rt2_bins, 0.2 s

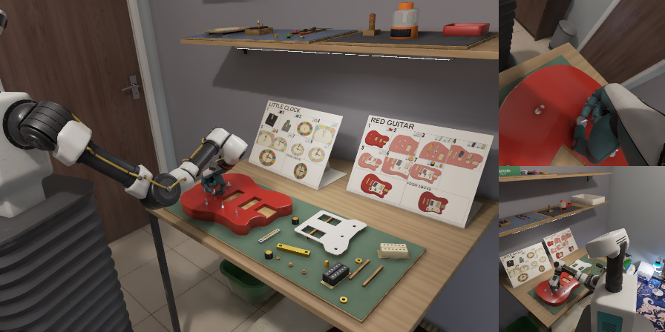R 498 -312 834, 0 0 -100, 15 99 0, 6, tips 18 31 106, 18 61 107, 6 43 71, -10 40 63, -21 39 57. Base. Camera -557 -1007 1504, 81 42 -41, 42 -90 -8

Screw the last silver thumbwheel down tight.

0 128 128 127 128 128 118 255 128 127 129 128 129 129 128 128 126 128 128 127 128 128 127 128 128 128
